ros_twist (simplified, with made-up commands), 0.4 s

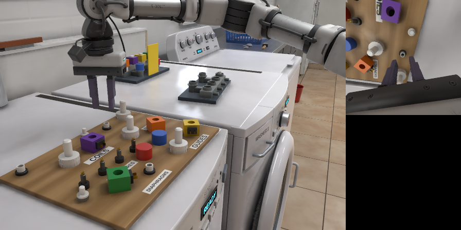R 809 172 77, -1 0 -100, 92 39 -1, 28. Base. Camera 342 712 317, 43 -83 -36, -89 -46 0

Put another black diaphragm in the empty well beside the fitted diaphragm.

twist: {linear: {x: -0.003, y: -0.002, z: -0.045}, angular: {x: 0.00, y: 0.00, z: 0.00}}
gripper: {position: 0.028}
cmd_vel: {linear: {x: 0.000, y: 0.000}, angular: {z: 0.000}}
